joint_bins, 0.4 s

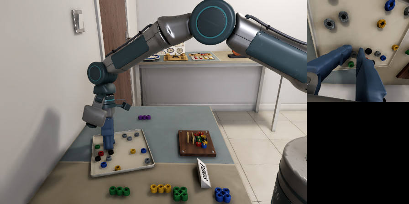R joints 9 56 64 14 67 -31, 711 -52 16, -7 24 -97, -25 93 25, 18. Torso joints 72. Base. Camera 426 544 432, 19 -91 -38, -98 -19 -3

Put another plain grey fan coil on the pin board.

128 126 128 128 130 129 34 128 128 128 128
